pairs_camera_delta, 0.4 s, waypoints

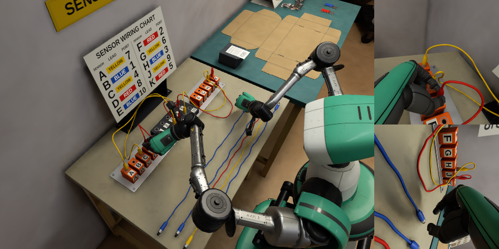R 282 -90 1248, 39 -4 92, -83 -45 33, 10, tips 15 29 124, 15 64 126, 7 44 74, -10 40 66, -21 39 59. L -159 69 1039, -58 11 80, 59 -62 52, 2, tips 16 -36 124, 16 -59 126, 7 -45 63, -10 -43 55, -22 -42 50. Base. Camera 1805, 2 -63 -78

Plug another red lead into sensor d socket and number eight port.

R: position x=+0 y=+0 z=+0 grip=-1 thumb thumb_x=+0 thumb_y=+0 thumb_z=+0 index index_x=+0 index_y=+0 index_z=+0 middle middle_x=+0 middle_y=+0 middle_z=+0 ring ring_x=+0 ring_y=+0 ring_z=+0 little little_x=+0 little_y=+0 little_z=+0 | L: position x=-1 y=+3 z=+4 rotation rx=+0.0 ry=+0.1 rz=+0.0 grip=-2 thumb thumb_x=+0 thumb_y=-13 thumb_z=-4 index index_x=+2 index_y=+14 index_z=-5 middle middle_x=+0 middle_y=+0 middle_z=+0 ring ring_x=+0 ring_y=+0 ring_z=+0 little little_x=+0 little_y=+0 little_z=+0
